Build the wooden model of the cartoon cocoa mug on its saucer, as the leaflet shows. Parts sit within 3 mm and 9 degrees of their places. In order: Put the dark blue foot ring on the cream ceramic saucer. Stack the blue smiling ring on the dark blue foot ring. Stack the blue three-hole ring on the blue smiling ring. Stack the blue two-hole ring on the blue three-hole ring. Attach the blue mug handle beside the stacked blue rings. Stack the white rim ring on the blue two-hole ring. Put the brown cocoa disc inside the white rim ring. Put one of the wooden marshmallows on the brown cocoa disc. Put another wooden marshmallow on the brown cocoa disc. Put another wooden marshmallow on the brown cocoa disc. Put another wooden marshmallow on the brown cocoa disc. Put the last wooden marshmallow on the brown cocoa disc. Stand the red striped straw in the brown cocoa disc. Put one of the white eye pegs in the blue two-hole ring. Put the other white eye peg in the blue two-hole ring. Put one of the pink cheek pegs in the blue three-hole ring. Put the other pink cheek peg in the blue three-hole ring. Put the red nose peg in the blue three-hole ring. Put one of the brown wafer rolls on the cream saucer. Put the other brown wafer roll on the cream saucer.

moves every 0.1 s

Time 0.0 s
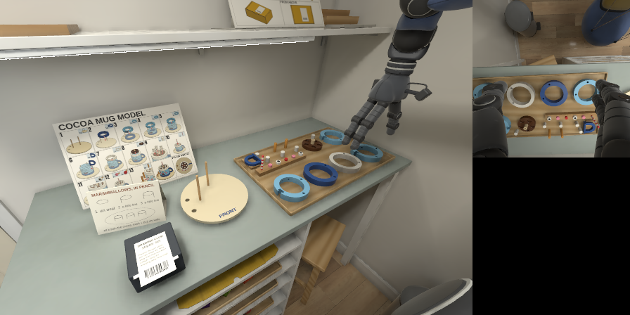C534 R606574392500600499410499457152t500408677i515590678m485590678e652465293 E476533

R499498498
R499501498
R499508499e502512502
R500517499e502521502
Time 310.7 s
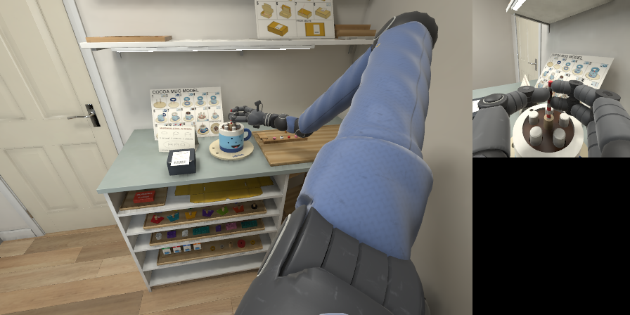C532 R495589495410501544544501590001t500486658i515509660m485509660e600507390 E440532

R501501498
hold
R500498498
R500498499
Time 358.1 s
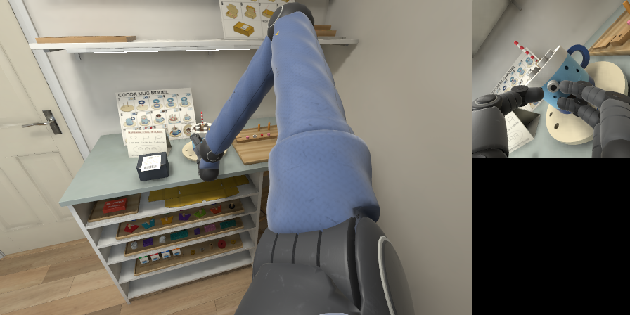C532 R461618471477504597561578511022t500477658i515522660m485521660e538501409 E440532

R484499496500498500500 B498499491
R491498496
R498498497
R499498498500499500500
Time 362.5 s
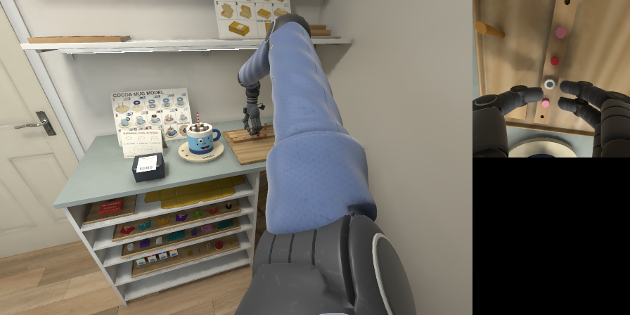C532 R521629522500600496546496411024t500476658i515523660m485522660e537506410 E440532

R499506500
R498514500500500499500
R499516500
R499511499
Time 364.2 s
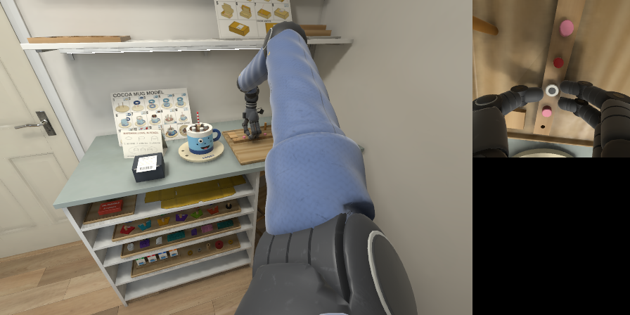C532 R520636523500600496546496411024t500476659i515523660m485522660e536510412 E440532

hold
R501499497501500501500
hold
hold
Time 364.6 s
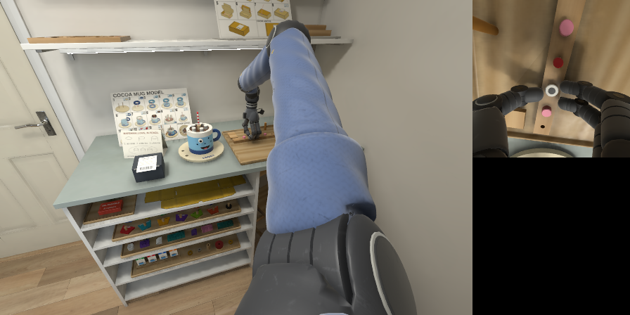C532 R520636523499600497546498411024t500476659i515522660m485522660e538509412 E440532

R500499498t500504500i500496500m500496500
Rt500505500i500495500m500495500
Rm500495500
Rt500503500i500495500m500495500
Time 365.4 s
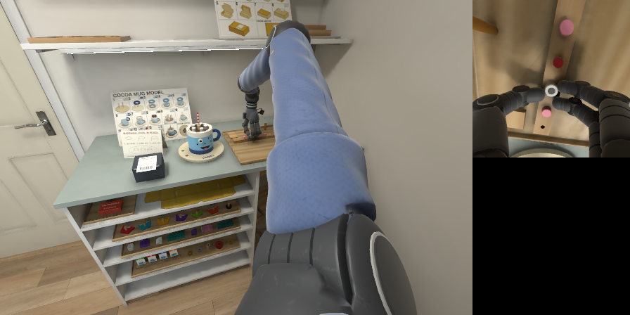C532 R520636523499600497546497411014t500479658i515519660m485512660e538510412 E440532

Rm500495500
Rt500501500m500500499
Rt500503499i500499499m500500499
Rt500504499i500498499m500500499
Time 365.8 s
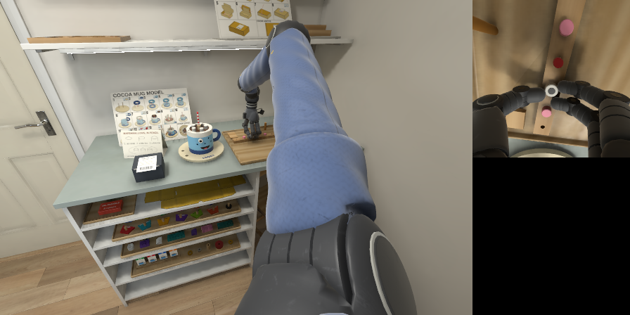C532 R520636523499600497546497411012t500480658i515519659m485510659e538510412 E440532

hold
Ri500497500m500499500
Rm500499500
Rm500499500
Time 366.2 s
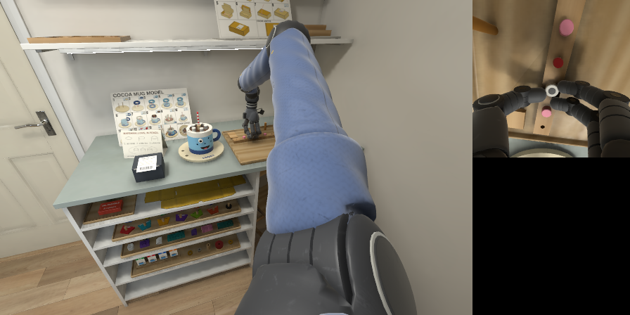C532 R520636523499600497546497411010t500481658i515518660m485508659e538510412 E440532

Ri500497499m500499500
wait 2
R500495498
R500491498
R500488498
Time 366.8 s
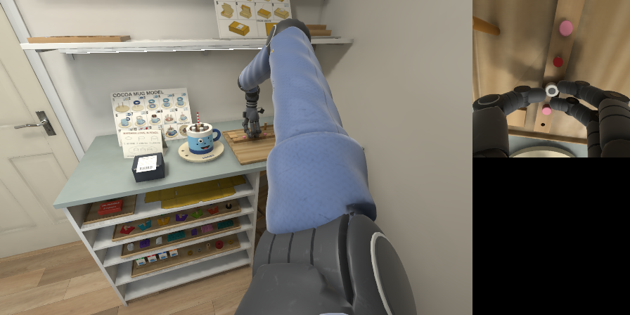C532 R520635522499600497546497411010t500481658i515518660m485508659e538509411 E440532

R501487498
R501484498
R500483498
R499488498
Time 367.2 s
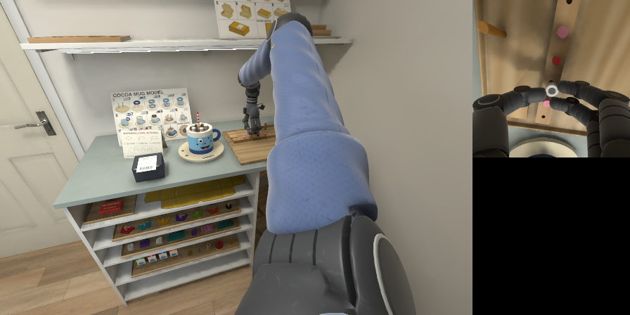C532 R520629522499600497546498411010t500481658i515518660m485508659e538506410 E440532

hold
R500498499
hold
R500496497
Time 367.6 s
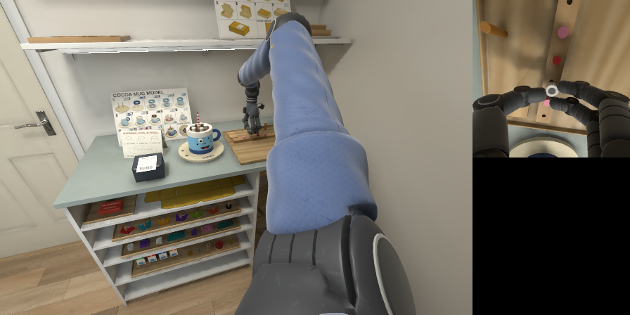C532 R520628522499600497546497411010t500481658i515518660m485508659e538505410 E440532

R498489494502502502500
R495482492504504504500
R493482490505506506500
R492486488505508507500e530493492
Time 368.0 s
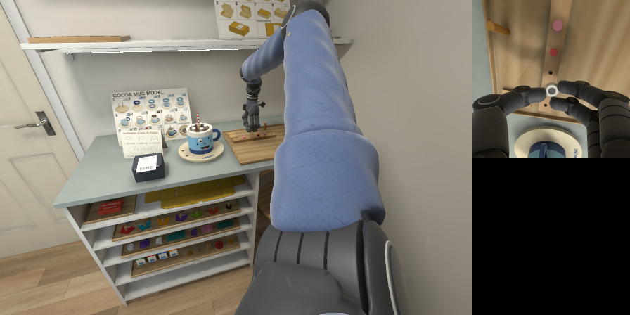C532 R518623520494600502541504409010t500481658i515518660m485508659e547500407 E440532

R491490488505508508500e531494491
R489491488505508508500e530495490
R489491487505508509500e531496490
R489490487505508510500e533497489
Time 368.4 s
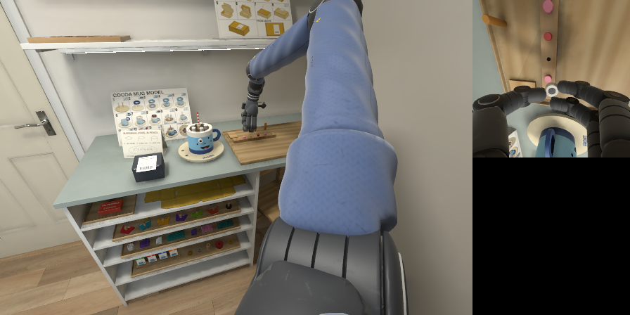C532 R513619515481597512526517405010t500481658i515518660m485508659e562494400 E440532

R489491486505509511500e534499488
R488493485505509511500e532501489
R487494485505509512500e530501488
R487494485505509513500e528501488
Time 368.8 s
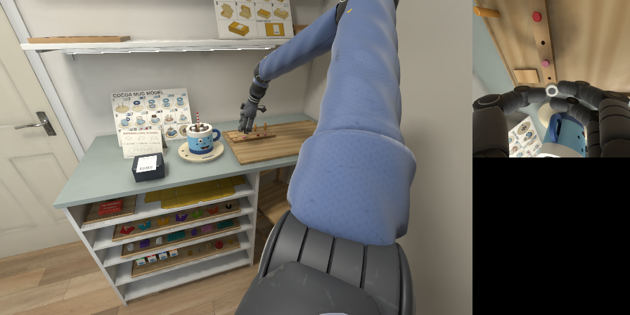C532 R507617510467592523509527404010t500481658i515518660m485508659e576490394 E440532

R485494483506511515500e530501486
R482493480506512518500e530500485
R481493478506513520500e526500486
R477495474506515525500e522501488
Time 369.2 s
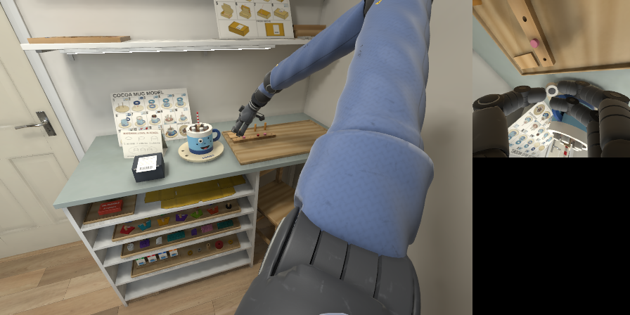C532 R499614502450578538482534408010t500481658i515518660m485508659e587487386 E440532

R472496470506516531500e516503492
R471497468505515534500e510509500
R471498468504513535500e519529508
R471501468503511537500e532553514
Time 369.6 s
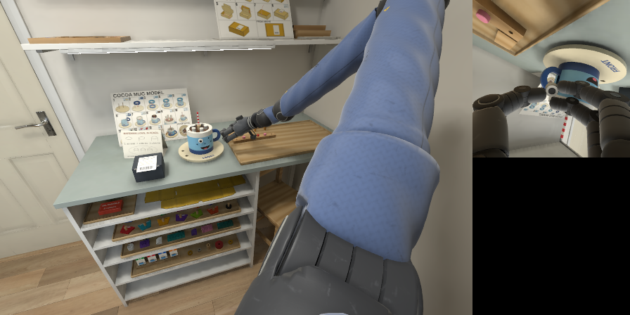C532 R486612489430546555448520417010t500481658i515518660m485508659e594490384 E440532

R471503469503509537500e532573521
R471505471503506535500e523579525
R473506474502504531500
R479507480502502524500
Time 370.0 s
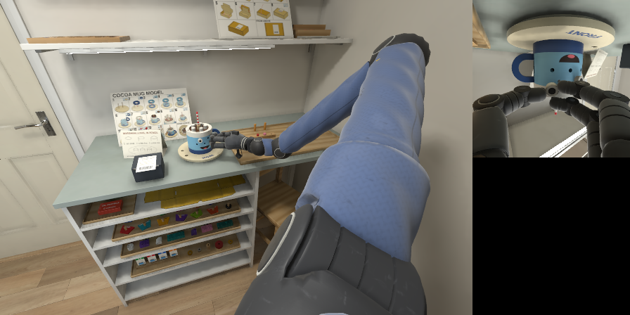C532 R475613477422510562437492423010t500481658i515518660m485508659e603517392 E440532

R486507486502501516500
R493504492502500509500
hold
hold
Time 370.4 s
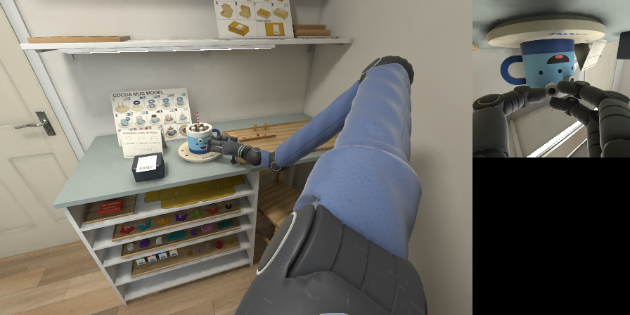C532 R473615475422500563438486423010t500481658i515518660m485508659e603529396 E440532

hold
hold
hold
hold
R500499499
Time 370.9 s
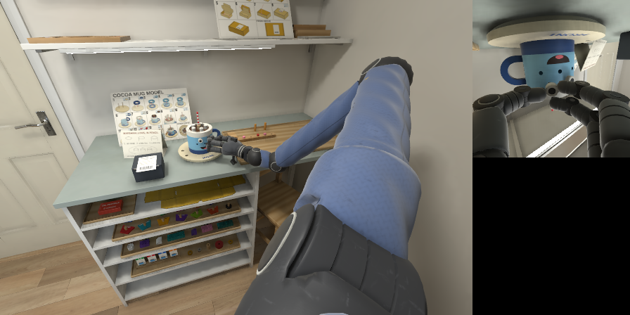C532 R473615475422500563438487423010t500481658i515518660m485508659e603530397 E440532

hold
hold
hold
R499496503501499501500
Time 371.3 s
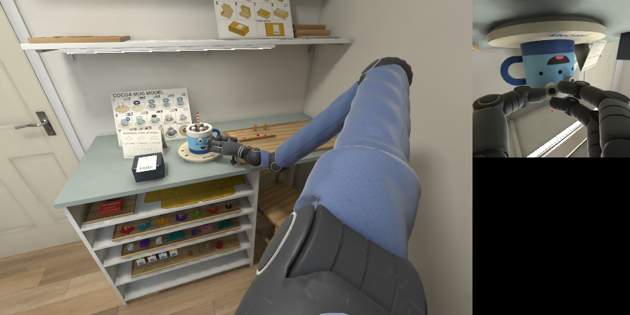C532 R472615476422500563438487423010t500481658i515518660m485508659e603530397 E440532

R498494506502499502500
R498495504502499502500
hold
hold
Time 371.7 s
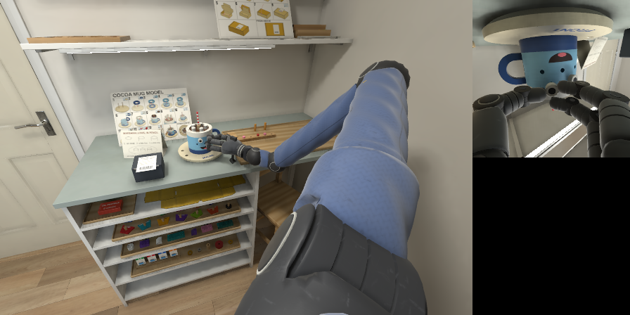C532 R472614477421497562439487422010t500481658i515518660m485508659e603532397 E440532

Rt500503500i500496499m500499500
hold
hold
R500498500
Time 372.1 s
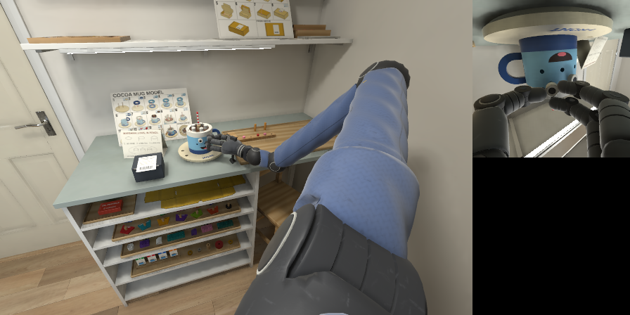C532 R472614477421497562439487422009t500481659i515518660m485507659e603532398 E440532

R499498500
R498498501
R497498501500501500500
R497498502
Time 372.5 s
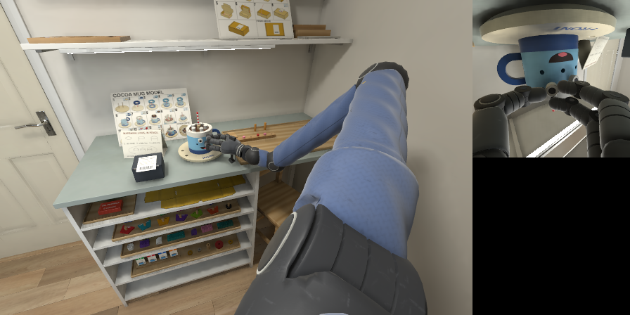C532 R470614478422497562439487422009t500481659i515518660m485507659e602533398 E440532

R497498502
R497498501
hold
hold
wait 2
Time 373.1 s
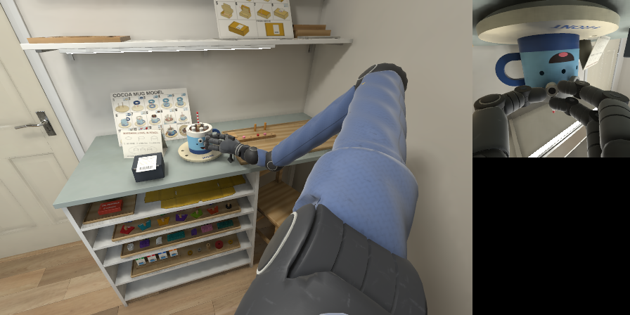C532 R470614479422497562439487422009t500481659i515518660m485507659e602534398 E440532

hold
hold
R501497498
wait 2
R500498499
hold
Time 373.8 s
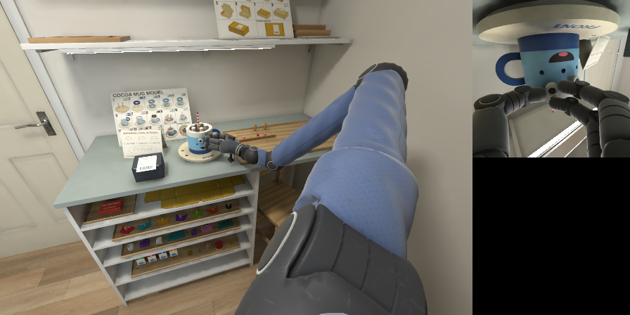C532 R470614479422497562439487422009t500481659i515518660m485507659e602534398 E440532

R498498500
R497499500
R497499501
R497498501
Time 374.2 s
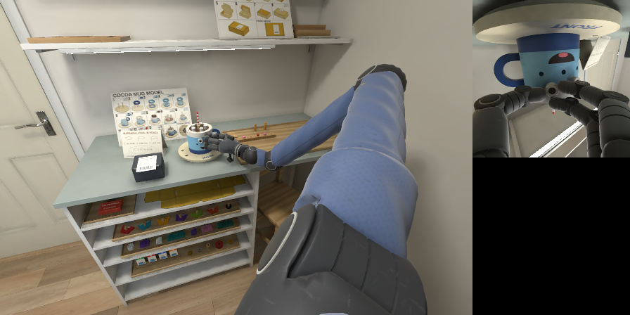C532 R469614480422497562439487422009t500481659i515518660m485507659e602535398 E440532

R497498500
R498498500
hold
hold
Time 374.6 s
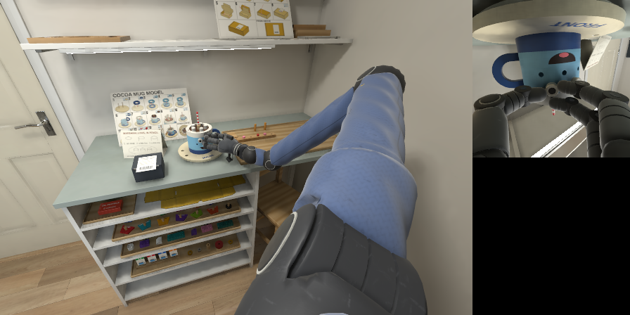C532 R468614481422497562439487422009t500481659i515518660m485507659e602535399 E440532

hold
Rt500501500i500499500
Rt500499500i500501500m500501500
Rt500498500i500502500m500503500
Rt500496500i500503500m500504500
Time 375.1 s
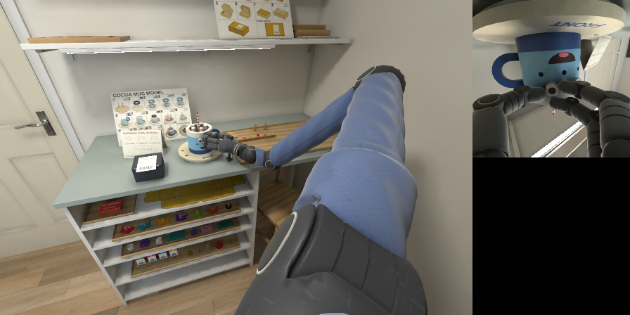C532 R468614481422497562439487422011t500480659i515520661m485508659e602535399 E440532

Rt500495500i500504500m500505500
Rt500495500i500504500m500511501
Rt500499500i500501500m500510501
Ri500499500m500508501
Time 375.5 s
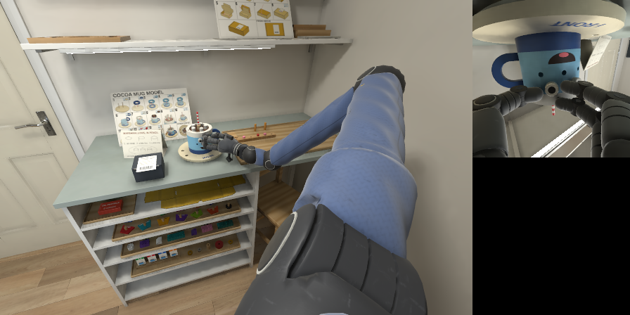C532 R468614481422497562439487422023t500476659i515523661m485519660e602535399 E440532

hold
Rt500501500
R504498495
R508498492
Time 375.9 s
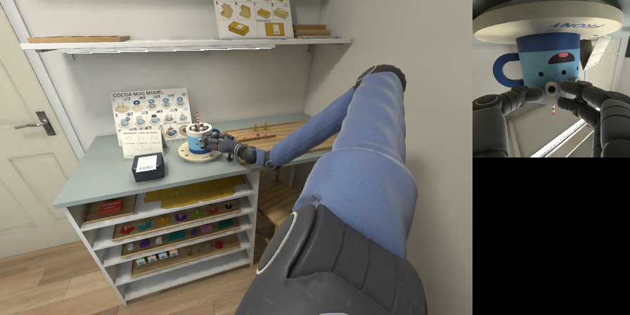C532 R469614480422497562439487422022t500477659i515522660m485521660e602535398 E440532

R509498491
R508498492
R505498495
hold
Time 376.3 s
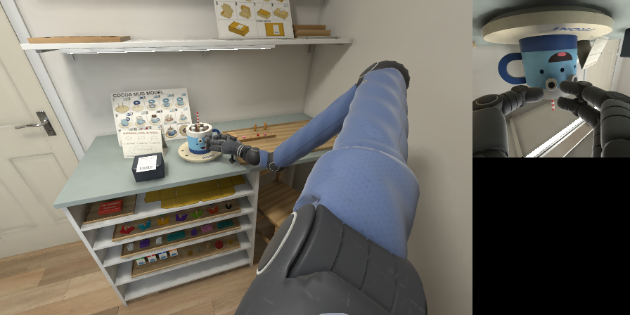C532 R471614478422497562439487422022t500477659i515522660m485521660e603532398 E440532

hold
R506491503496500499500i500499500
R514484508490500498500t500503499i500498499m500498499
R525481516482501496500t500501500i500499500m500499500
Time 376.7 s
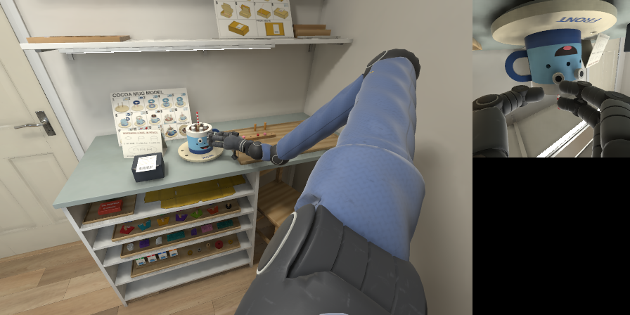C532 R475611480422505562438480424020t500478659i515521660m485521660e604525395 E440532

R534482524475502494500t500501500i500499500
R542485530470504492500
R547489535466506490500e491440475
R549493537464509489500e483451484
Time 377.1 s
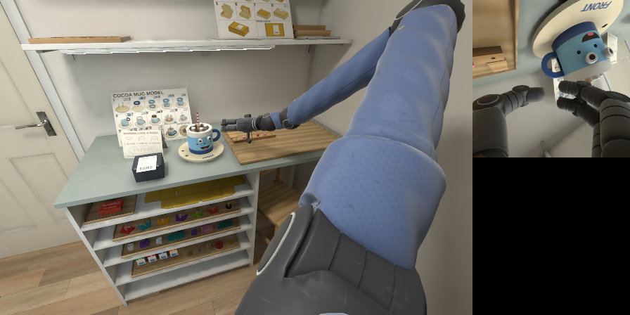C532 R493607495429541557430457443020t500478659i515521660m485520660e604499383 E440532

R550496538464512488500e477464494
R548498535466515488500e472477504
R545500534469516488500e466487514
R538502529474515488500e467499521
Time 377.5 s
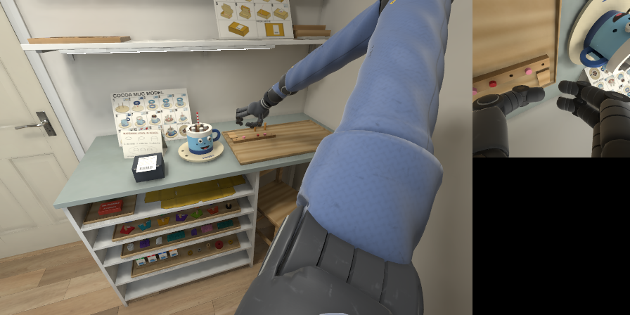C532 R513609510449576541414452482019t500478659i515520660m485520660e594487382 E440532

R530504523480512489500e471507523
R526505519484511491500e469510524
R525506518485511491500
R522506516487510491500
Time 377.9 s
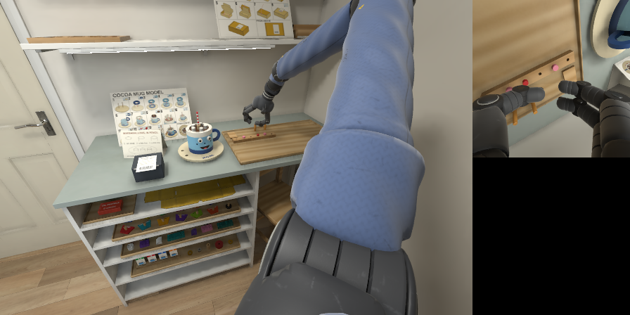C532 R523611518464589529408461505019t500478659i515520660m485520660e581488390 E440532

R518506514490509492500
R517507512491508493500
R517507512492507493500
R517508512492508493500
